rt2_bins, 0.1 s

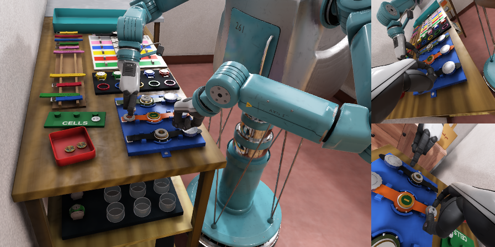R 474 -53 841, 1 0 -100, 47 88 0, 10, tips 17 29 107, 18 63 108, 6 45 64. L 403 130 859, -1 2 -100, -19 98 2, 0, tips 33 -78 94, 29 -110 121, 5 -40 64. Base. Camera 735 593 1297, -47 -67 -57, -86 51 11

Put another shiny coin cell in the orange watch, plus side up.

0 116 133 128 128 128 131 255 128 128 128 128 128 128 128 128 128 128 128 128 128 128 128 255 128 128 128 128 128 128 128 128 128 128 128 128
